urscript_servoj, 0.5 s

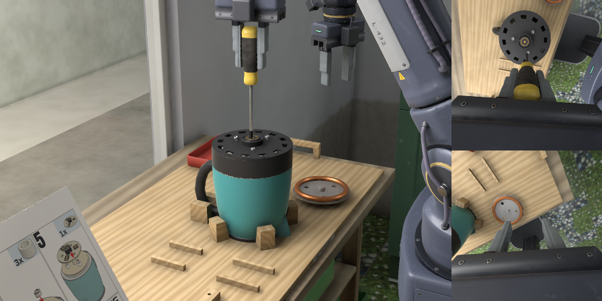R joints -38 21 -53 102 -3 60 15, 426 -289 254, 0 0 -100, -43 -90 0, 50. L joints -27 34 9 73 -21 85 -45, 475 19 357, 1 -2 -100, -99 -12 -1, 29. Torso joints 580. Base. Camera -36 1041 652, 45 -81 -38, -88 -48 -2
servoj([-0.6639, 0.3748, -0.9240, 1.7800, -0.0525, 1.0504, 0.2576]) # right
rq_move(139) # right
servoj([-0.4677, 0.5886, 0.1549, 1.2733, -0.3627, 1.4791, -0.7784]) # left
rq_move(188) # left
set_torso([0.580])
set_base([0.000, 0.000, 0.0000])

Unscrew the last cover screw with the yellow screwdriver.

servoj([-0.3337, 0.6111, 0.3675, 1.2822, -0.4629, 1.5197, -1.7638]) # left
rq_move(255) # left
set_base([0.000, 0.000, 0.0001])
